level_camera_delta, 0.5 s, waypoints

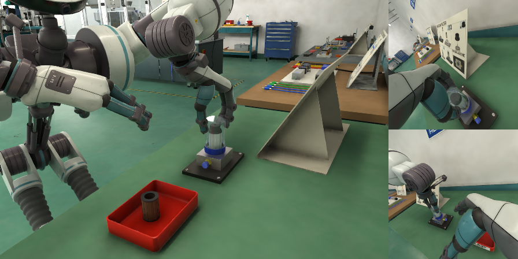R -172 191 572, 21 69 69, 96 0 -29, 119, tips 22 -14 152, 30 130 154, 6 130 154. L 46 271 722, -1 100 1, -75 0 -67, 47, tips 21 -25 153, 33 -94 155, 9 -91 155. Camera 393, -1 37 93, 100 2 0

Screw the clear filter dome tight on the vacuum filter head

R500500500t500501500i500500500m500499500 L503500501498619500485t501486498i500507499m500508498
